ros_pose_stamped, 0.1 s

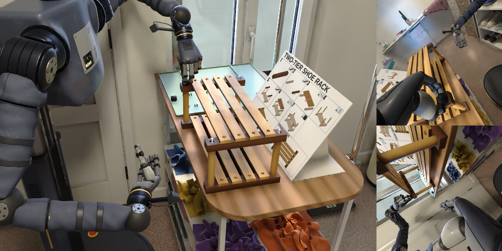R 290 -98 129, -30 77 56, 24 63 -74, 96, tips 15 -12 123, 21 106 124, 4 106 125, -13 107 122, -28 104 102. L 363 253 203, 0 0 -100, -41 91 0, 19, tips 15 -30 124, 23 -65 125, 6 -64 124, -10 -40 63, -21 -39 57. Base. Camera 524 -968 806, -10 83 -55, 99 12 -1
right_pose: {position: {x: 0.2900, y: -0.0985, z: 0.1287}, orientation: {x: -0.427, y: -0.191, z: -0.045, w: 0.883}}
right_gripper: {position: 0.0960}
right_thumb: {thumb_x: 0.0150, thumb_y: -0.0121, thumb_z: 0.1230}
right_index: {index_x: 0.0211, index_y: 0.1057, index_z: 0.1242}
right_middle: {middle_x: 0.0040, middle_y: 0.1064, middle_z: 0.1253}
right_ring: {ring_x: -0.0125, ring_y: 0.1067, ring_z: 0.1216}
right_little: {little_x: -0.0282, little_y: 0.1044, little_z: 0.1022}
left_pose: {position: {x: 0.3627, y: 0.2532, z: 0.2034}, orientation: {x: 0.209, y: -0.978, z: 0.001, w: 0.001}}
left_gripper: {position: 0.0193}
left_thumb: {thumb_x: 0.0152, thumb_y: -0.0302, thumb_z: 0.1236}
left_index: {index_x: 0.0235, index_y: -0.0646, index_z: 0.1249}
left_middle: {middle_x: 0.0062, middle_y: -0.0644, middle_z: 0.1244}
left_ring: {ring_x: -0.0096, ring_y: -0.0401, ring_z: 0.0626}
left_little: {little_x: -0.0207, little_y: -0.0391, little_z: 0.0567}
base: {forward: 0.0000, left: 0.0000, turn_left: 0.000}

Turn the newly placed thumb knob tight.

right_pose: {position: {x: 0.2904, y: -0.0988, z: 0.1285}, orientation: {x: -0.427, y: -0.191, z: -0.045, w: 0.883}}
right_thumb: {thumb_x: 0.0149, thumb_y: -0.0120, thumb_z: 0.1231}
right_index: {index_x: 0.0211, index_y: 0.1056, index_z: 0.1243}
right_middle: {middle_x: 0.0039, middle_y: 0.1063, middle_z: 0.1253}
right_ring: {ring_x: -0.0126, ring_y: 0.1067, ring_z: 0.1216}
right_little: {little_x: -0.0282, little_y: 0.1043, little_z: 0.1022}
left_pose: {position: {x: 0.3629, y: 0.2526, z: 0.2013}, orientation: {x: 0.134, y: -0.991, z: 0.001, w: 0.003}}
left_gripper: {position: 0.0042}
left_thumb: {thumb_x: 0.0170, thumb_y: -0.0522, thumb_z: 0.1165}
left_index: {index_x: 0.0217, index_y: -0.0541, index_z: 0.1219}
left_middle: {middle_x: 0.0060, middle_y: -0.0542, middle_z: 0.1205}
left_ring: {ring_x: -0.0098, ring_y: -0.0402, ring_z: 0.0604}
left_little: {little_x: -0.0204, little_y: -0.0397, little_z: 0.0545}
